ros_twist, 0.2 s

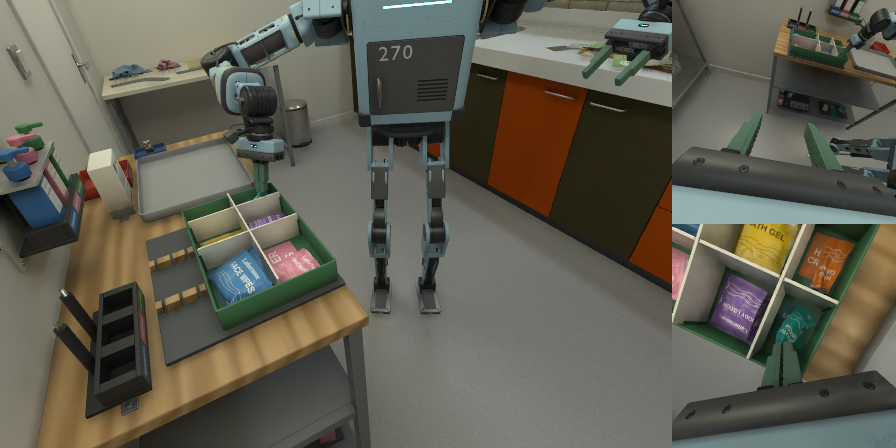R 440 -400 900, 28 -9 -96, -33 -94 -1, 2. L 374 370 1107, 42 -70 -58, -86 -52 1, 59. Base. Camera 1217 -92 1352, -80 -13 -59, -10 99 -9

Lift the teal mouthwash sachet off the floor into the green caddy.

right_twist: {linear: {x: 0.000, y: 0.000, z: -0.076}, angular: {x: 0.00, y: 0.00, z: 0.00}}
right_gripper: {position: 0.001}
left_twist: {linear: {x: 0.000, y: 0.000, z: 0.000}, angular: {x: 0.00, y: 0.00, z: 0.00}}
left_gripper: {position: 0.059}
cmd_vel: {linear: {x: 0.000, y: 0.000}, angular: {z: 0.00}}
